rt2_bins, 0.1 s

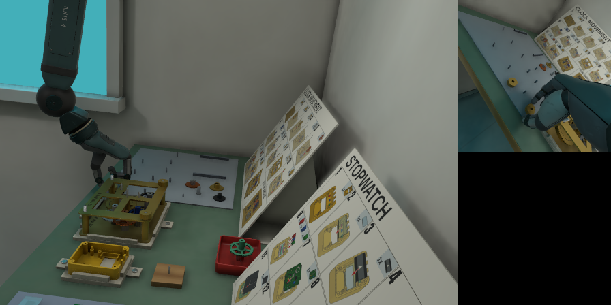R 471 -89 819, 0 0 -100, 97 -25 0, 17, tips 15 24 124, 15 69 125, 6 44 74. Base. Camera 257 -950 1230, 49 80 -33, 87 -49 10

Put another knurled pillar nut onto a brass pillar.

0 128 128 128 128 128 128 227 128 128 128 128 128 128 128 128 128 128 128 128
